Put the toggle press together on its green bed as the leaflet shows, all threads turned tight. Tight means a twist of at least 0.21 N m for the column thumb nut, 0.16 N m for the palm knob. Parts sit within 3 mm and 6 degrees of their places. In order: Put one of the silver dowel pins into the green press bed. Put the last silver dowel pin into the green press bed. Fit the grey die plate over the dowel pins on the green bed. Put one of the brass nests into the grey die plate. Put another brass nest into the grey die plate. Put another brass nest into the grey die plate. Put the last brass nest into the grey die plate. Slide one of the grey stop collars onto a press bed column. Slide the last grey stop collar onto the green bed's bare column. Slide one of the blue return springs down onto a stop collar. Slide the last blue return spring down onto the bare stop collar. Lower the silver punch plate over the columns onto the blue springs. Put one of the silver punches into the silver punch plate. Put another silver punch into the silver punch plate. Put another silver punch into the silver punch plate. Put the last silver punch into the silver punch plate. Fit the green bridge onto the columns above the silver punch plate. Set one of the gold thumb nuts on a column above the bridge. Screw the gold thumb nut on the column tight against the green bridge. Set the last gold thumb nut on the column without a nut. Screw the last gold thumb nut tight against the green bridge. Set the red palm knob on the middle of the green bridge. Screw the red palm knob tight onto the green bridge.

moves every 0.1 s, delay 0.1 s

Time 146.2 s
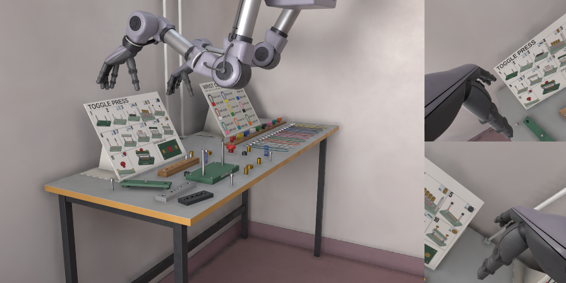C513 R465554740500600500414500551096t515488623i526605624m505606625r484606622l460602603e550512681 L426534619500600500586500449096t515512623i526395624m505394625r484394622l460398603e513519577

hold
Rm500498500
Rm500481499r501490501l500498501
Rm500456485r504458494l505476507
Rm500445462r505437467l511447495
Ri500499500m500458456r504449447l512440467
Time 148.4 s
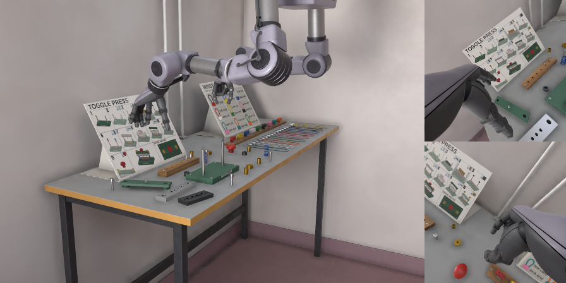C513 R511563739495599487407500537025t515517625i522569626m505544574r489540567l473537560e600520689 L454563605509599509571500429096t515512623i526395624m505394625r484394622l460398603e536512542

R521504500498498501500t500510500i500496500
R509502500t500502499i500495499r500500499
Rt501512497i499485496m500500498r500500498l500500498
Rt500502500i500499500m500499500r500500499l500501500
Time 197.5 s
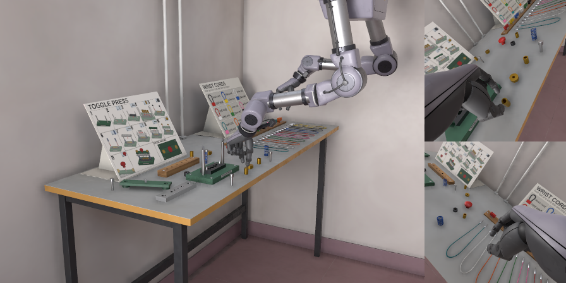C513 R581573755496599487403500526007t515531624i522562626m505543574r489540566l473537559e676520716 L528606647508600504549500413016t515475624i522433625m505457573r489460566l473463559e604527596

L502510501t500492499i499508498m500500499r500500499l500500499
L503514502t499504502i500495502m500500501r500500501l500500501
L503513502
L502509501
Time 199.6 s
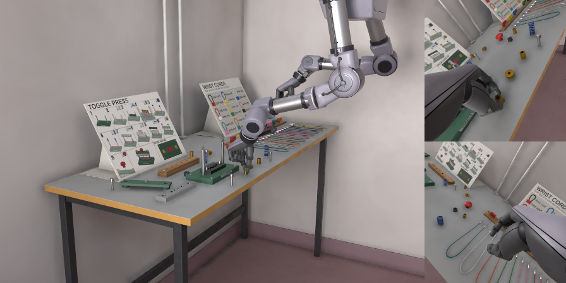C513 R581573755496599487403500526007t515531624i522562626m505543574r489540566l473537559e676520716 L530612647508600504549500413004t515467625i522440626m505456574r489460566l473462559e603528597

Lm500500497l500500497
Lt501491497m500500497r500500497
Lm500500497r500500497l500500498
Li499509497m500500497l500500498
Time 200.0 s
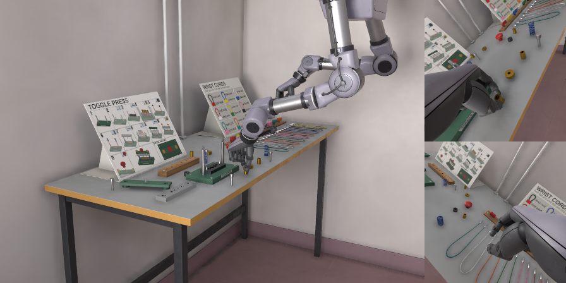C513 R581573755496599487403500526007t515531624i522562626m505543574r489540566l473537559e676520716 L530612647508600504549500413002t514465624i522440626m505456571r489460563l473462556e603528598

Lm500500497r500500497l500500498
hold
L500499500t502493498m500500497r500499497l500499498
L500496500
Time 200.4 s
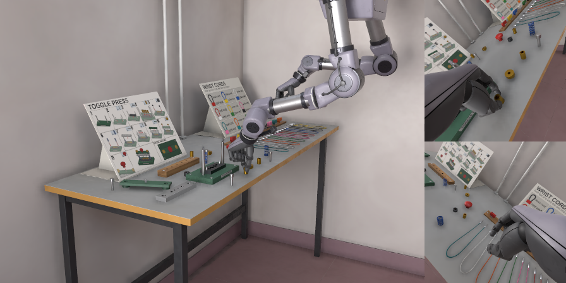C513 R581573755496599487403500526007t515531624i522562626m505543574r489540566l473537559e676520716 L530612647508600504549500413001t514465624i522440626m505456567r489460559l473462554e603528598

L500494500m500500497r500499498l500499498
L500493500
L499487500500497500500
L497478499500491500500m500499499r500499499l500499499
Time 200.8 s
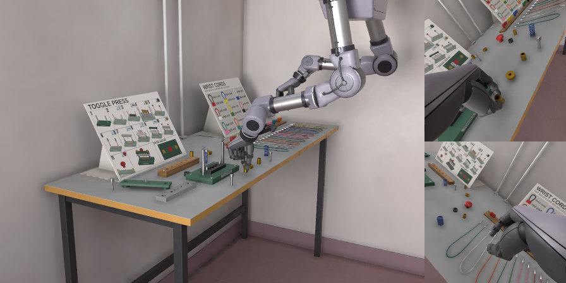C513 R581573755496599487403500526007t515531624i522562626m505543574r489540566l473537559e676520716 L530610647508600504549500413002t514465624i522441626m505456564r488459557l473461552e604528597

L491474498500486500500
L482476497500484500500
L474482496500482500500
L469489497500481500500
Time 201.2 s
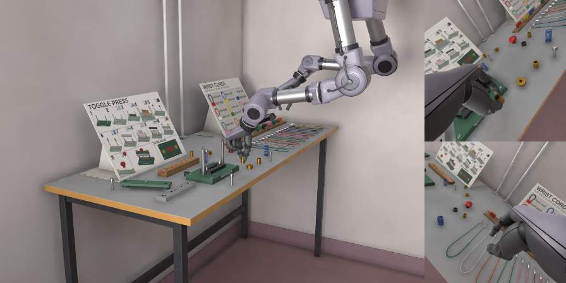C513 R581573755496599487403500526007t515531624i522562626m505543574r489540566l473537559e676520716 L527601647507600505561500421002t514465624i522441626m505455563r488458556l472460551e608527598

L467495502500481501500
L464498508499482501500
L467503512499485501500
L474509513
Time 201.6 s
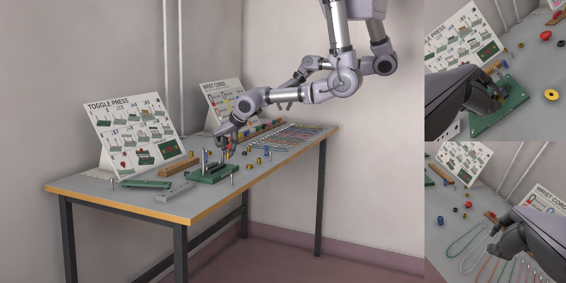C513 R581573755496599487403500526007t515531624i522562626m505543574r489540566l473537559e676520716 L512597647505600507582500443002t514465624i522441626m505455563r488458556l472460551e601528602

L484514509500498500500
L493513504
L498509501
L501506500
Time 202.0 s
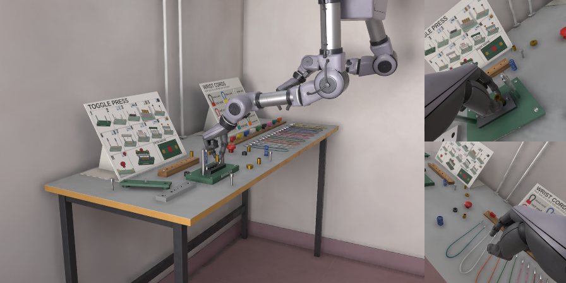C513 R581573755496599487403500526007t515531624i522562626m505543574r489540566l473537559e676520716 L504602651505600507586500449002t514465624i522441626m505455563r488458556l472460551e594530607

hold
hold
L500500500
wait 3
L500501499
L500502499
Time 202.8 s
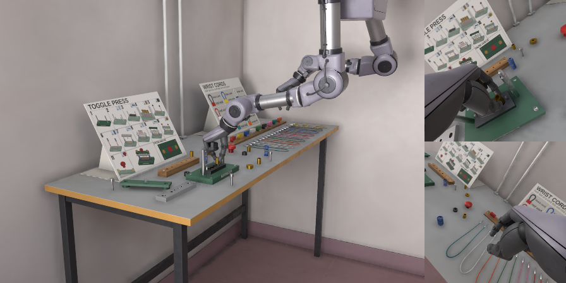C513 R581573755496599487403500526007t515531624i522562626m505543574r489540566l473537559e676520716 L504603651505600507586500449002t514465624i522441626m505455563r488458556l472460551e593530607

L500503499
L499503500
L499503500
L499502500
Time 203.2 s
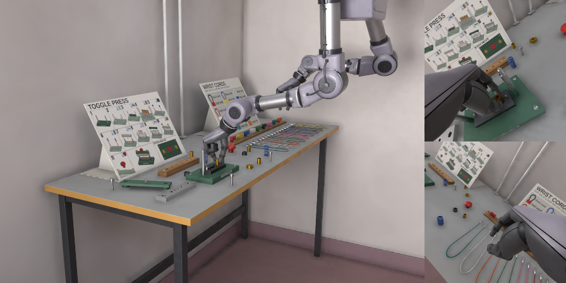C513 R581573755496599487403500526007t515531624i522562626m505543574r489540566l473537559e676520716 L504604651505600507586500449002t514465624i522441626m505455563r488458556l472460551e593530607

L500501500
hold
hold
L500502500
L501504500
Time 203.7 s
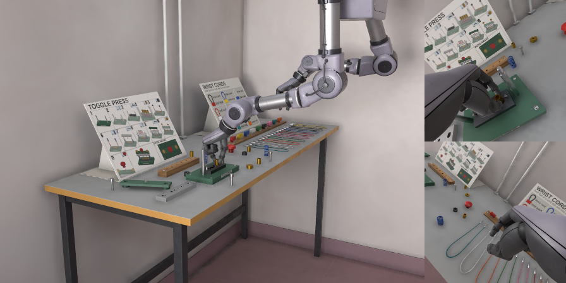C513 R581573755496599487403500526007t515531624i522562626m505543574r489540566l473537559e676520716 L504605651505600507586500449002t514465624i522441626m505455563r488458556l472460551e593530607

L501504500
L500503500
L500502500
hold
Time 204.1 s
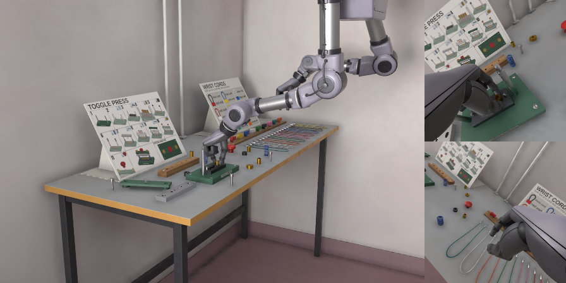C513 R581573755496599487403500526007t515531624i522562626m505543574r489540566l473537559e676520716 L504607651504600507586500449002t514465624i522441626m505455563r488458556l472460551e592530607

hold
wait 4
R490508495500497500500t500496500i500504500 Lt501496499i499505498
R479516488501494500500t500494500i500505500 Lt500501500i500501500
R469523482501490500500t500495500 L500500499i500499500
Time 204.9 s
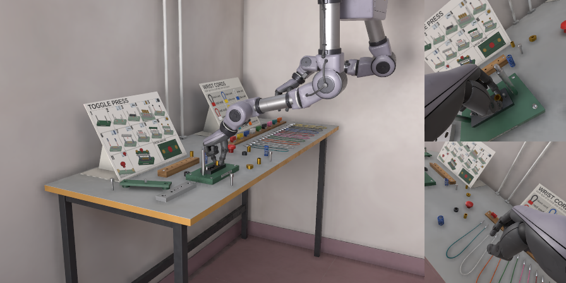C513 R580574755497599487403500525008t515530624i522563625m505543574r489540566l473537559e674522715 L504607651504600507586500449002t514465624i522441625m505455563r488458556l472460551e592530607

R465528480501488500500 L500499499i500499500
R462529479502486500500 L500496500t500501500i500499500
R462528478502485500500 L500493500i500499500
R461529478502485500500 L500491500t500505500i500495500m500500501
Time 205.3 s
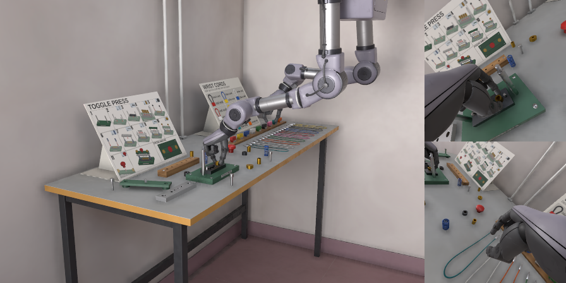C513 R563587746499599488400500505015t515525624i522567626m505543574r489540566l473537559e654529704 L504605651505600507586500449005t514467624i522439626m505455563r488458556l472460551e593530607

R462529479501485500500 L500488499t501507500i501494500m500501505r500502505l500501504
R463528479501486500500 L500481492501502500500m500500506r500503506l501502505
R465526481502488500500 L501473483501505499500m500500506r500502508l501502506
R470523482502490500500 L502465471501508499500m500500506l500501504
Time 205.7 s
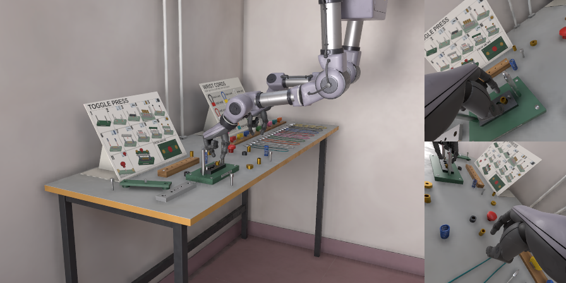C513 R549598738501599490401500486015t515525624i522567626m505543574r489540566l473537559e633530701 L504600650504600507586500448013t515473624i522433626m505456567r489460560l473461554e594530605

R477517487501493500500 L501460465502511498500t500501500m500501505r500500504l500500503
R488509493 L502459462503512498500
R496503497500499501500 L503460463502511498500m500500502
L504467469502509498500
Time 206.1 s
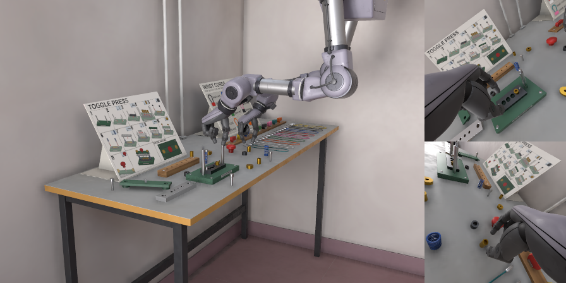C513 R539605733502600491403500475015t515525624i522567626m505543574r489540566l473537559e621528701 L505582634507599509576500435015t515474624i522433626m505457573r489460566l473462559e593528584

L502475476502507498500
L500486487
L500495496
hold
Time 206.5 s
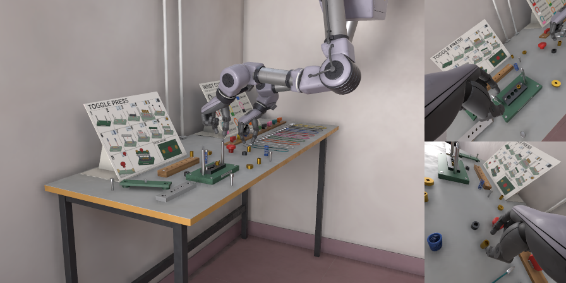C513 R539605732502600491403499475015t515525624i522567626m505543574r489540566l473537559e621528701 L506573626510599510571500429015t515475624i522433626m505456574r489460566l473462559e588520564

hold
hold
hold
L499500500
L499499500
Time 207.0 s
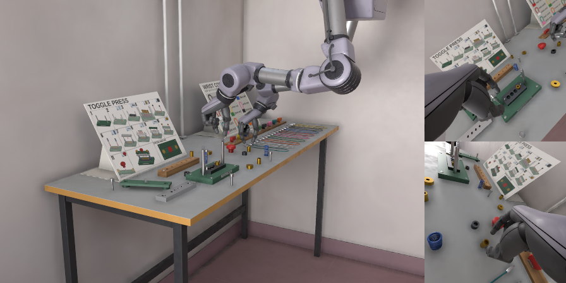C513 R539605733502600491403500475015t515525624i522567626m505543574r489540566l473537559e621529701 L506573626510599510571500429015t515475624i522433626m505456574r489460566l473462559e588520563

hold
hold
hold
R500507499
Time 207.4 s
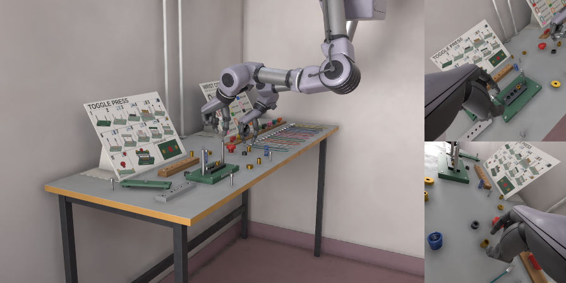C513 R539605733502600491403500475015t515525624i522567626m505543574r489540566l473537559e621529701 L506573626510599510571500429015t515475624i522433626m505456574r489460566l473462559e587520563

R501513497
R501513497
R501511498
R500507499
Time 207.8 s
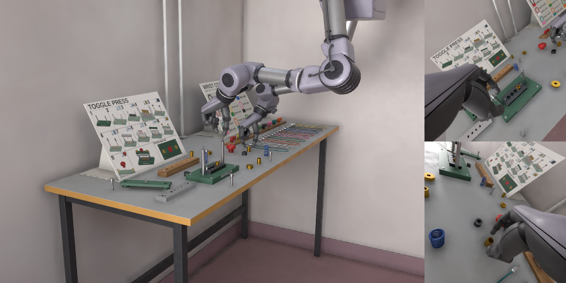C513 R540610731502600491403500475015t515525624i522567626m505543574r489540566l473537559e620528701 L506573626510599510571500429015t515475624i522433626m505456574r489460566l473462559e587520563

R500504500
hold
hold
hold
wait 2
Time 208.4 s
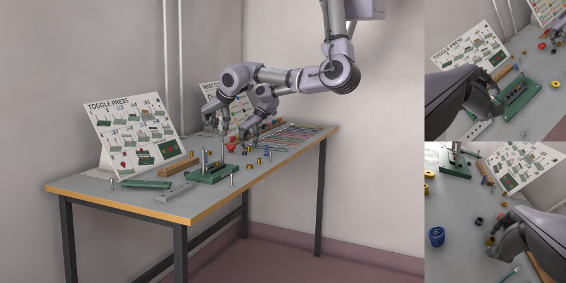C513 R540612731502600491403500475015t515525624i522567626m505543574r489540566l473537559e620528702 L506573626510599510571500429015t515475624i522433626m505456574r489460566l473462559e587520563

Rt500503500i500497500
R499500499t500505500i499495500
hold
Rt500504500i499495500
Rt500503500i499495500
Rt500503500
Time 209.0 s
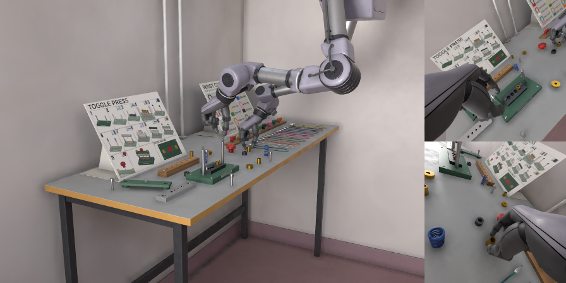C513 R539612731502600491403500475008t515530624i522562626m505543574r489540566l473537559e619528702 L506573626510599510571500429015t515475624i522433626m505456574r489460566l473462559e587520563

Rt500504500i500497500
Rt501502500i500497499
Rt501506498i500493497m500500498r500500498l500500499
Rt501508497i499491496m500500497r500500497l500500497
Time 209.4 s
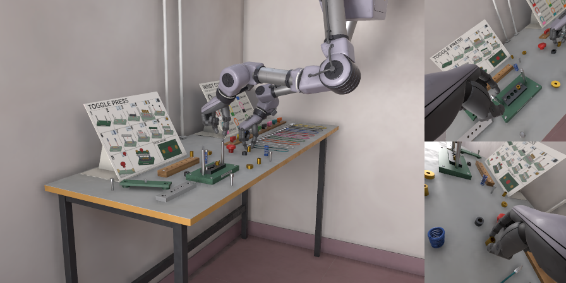C513 R539612731502600491403500475005t515532625i521559626m505543574r489540566l473537559e619528702 L506573626510599510571500429015t515475624i522433626m505456574r489460566l473462559e587520563

Rm500500497
Rt501509498i499492498m500500497r500500497
Rm500500497r500500497l500500498
Rm500500497l500500498
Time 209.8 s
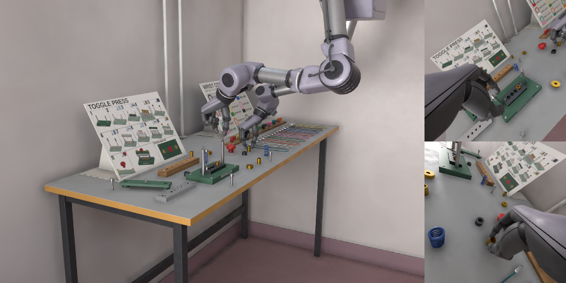C513 R539612731502600491403500475003t514533624i521558625m505544570r489540562l473537556e619528702 L506573626510599510571500429015t515475624i522433626m505456574r489460566l473462559e587520563

Rm500500497r500500497l500500498
Rm500500497l500501498
Rm500500497r500501497l500501498
hold
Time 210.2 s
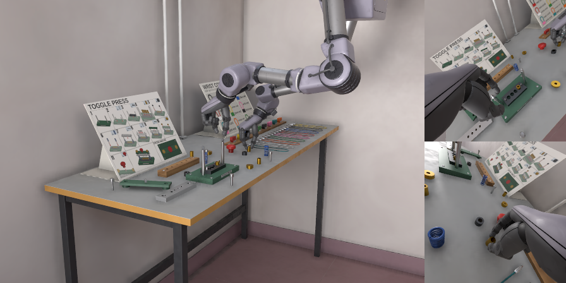C513 R539612731502600491403500475003t514533624i521558626m505544566r489540559l473538554e619528702 L506573626510599510571500429015t515475624i522433626m505456574r489460566l473462559e587520563

Rt502508498m500500497r500501498l500501498
hold
hold
Rm500501499r500502499l500501499
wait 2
R500498500
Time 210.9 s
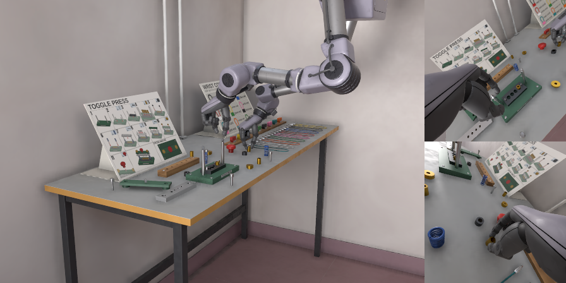C513 R539612731502600491403500475003t515533624i521558626m505544563r488543556l472540551e619528702 L506573626510599510571500429015t515475624i522433626m505456574r489460566l473462559e587520563

R500496500
R500493500
R501491500500501500500
R506488500500503500500
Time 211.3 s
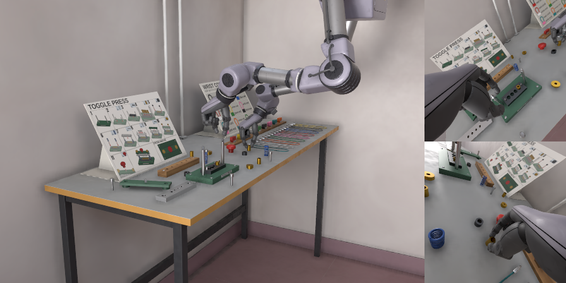C513 R539610731502600491403500475003t515533624i521558626m505545562r488543556l472540551e620528701 L506573626510599510571500429015t515475624i522433626m505456574r489460566l473462559e587520563

R514486501500507500500
R522485501500510500500
R527485501500512500500
R526488501500511500500
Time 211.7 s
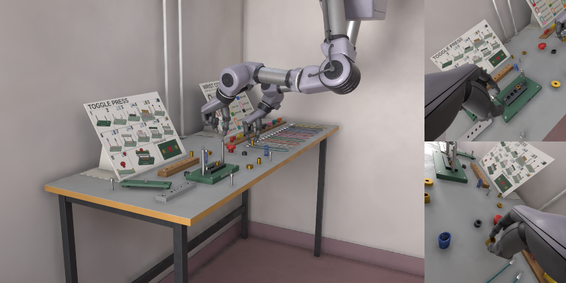C513 R545604732501600491401499484003t515533624i521558626m505545562r488543556l472540551e628530696 L506573626510599510571500429015t515475624i522433626m505456574r489460566l473462559e587520563

R520492501500508500500
R511495500
hold
R500500500
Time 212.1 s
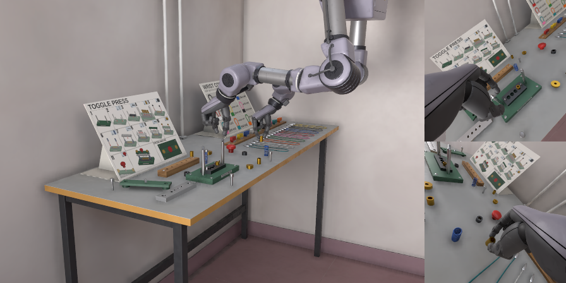C513 R553600732500600491400499496003t515533624i521558626m505545562r488543556l472540551e638530691 L506573626510599510571500429015t515475624i522433626m505456574r489460566l473462559e587520563

hold
B500501500
B501505500
B502511500
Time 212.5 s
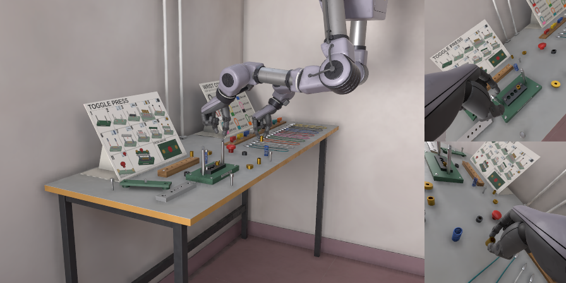C513 R553600732500600491400499496003t515533624i521558626m505545562r488543556l472540551e638530691 L506573626510599510571500429015t515475624i522433626m505456574r489460566l473462559e587520563

B504520500
B506529500
B508537500
B509543500
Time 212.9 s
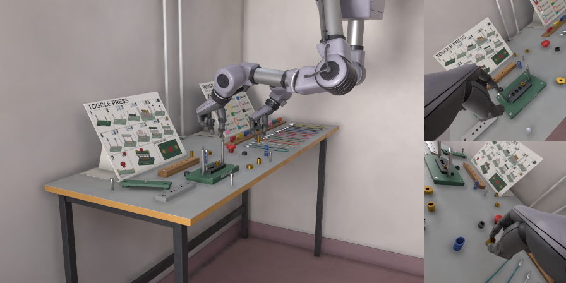C513 R548600726500600491400499496003t515533624i521558626m505545562r488543556l472540551e632530685 L501573620510599510571500429015t515475624i522433626m505456574r489460566l473462559e582520557

B510549500
B512555500
B513561500
B513566500
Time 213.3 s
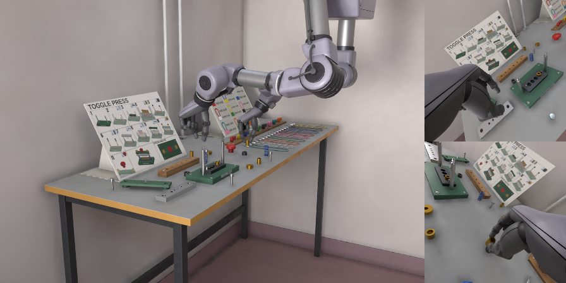C513 R534600710500600491400499496003t515533624i521558626m505545562r488543556l472540551e619530670 L487573604510599510571500429015t515475624i522433626m505456574r489460566l473462559e568520542

B513567500
B515570500
B515569500
B515570500
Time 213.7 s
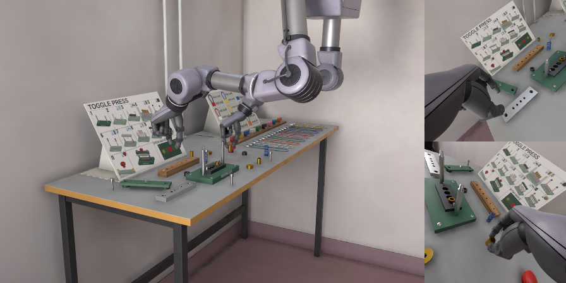C513 R514600688500600491400499496003t515533624i521558626m505545562r488543556l472540551e599530648 L467573582510599510571500429015t515475624i522433626m505456574r489460566l473462559e549520520

B514569500
B513566501
B513564500
B512559500
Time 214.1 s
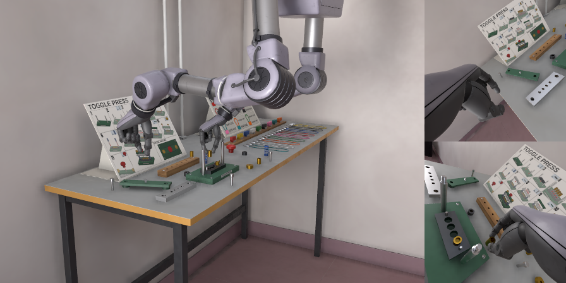C513 R494600665500600491400499495003t515533624i521558626m505545562r488543556l472540551e579530625 L447573560510599510571500429015t515475624i522433626m505456574r489460566l473462559e529520497

B511555500
B510548500
B509541500
B507534500
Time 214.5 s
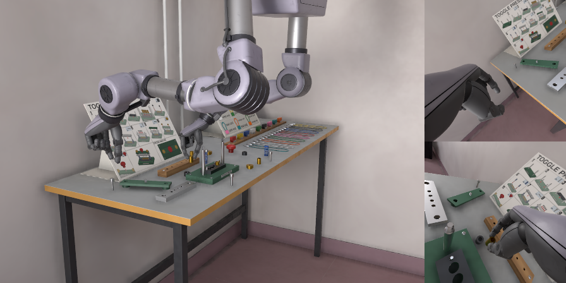C513 R478600647500600491400499495003t515533624i521558626m505545562r488543556l472540551e563530607 L431573541510599510571500429015t515475624i522433626m505456574r489460566l473462559e513520479

R501500501 B505526500
B504518500
B502509500
hold
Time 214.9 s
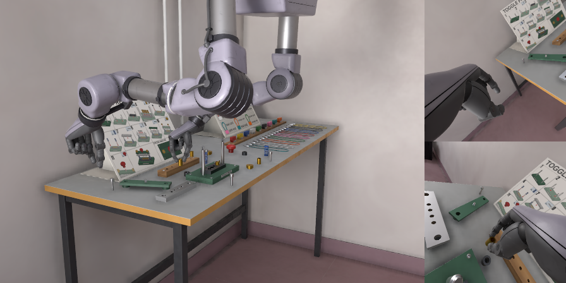C513 R470600638500600491400499495003t515533624i521558626m505545562r488543556l472540551e555530598 L422573532510599510571500429015t515475624i522433626m505456574r489460566l473462559e504520470

hold
hold
hold
hold
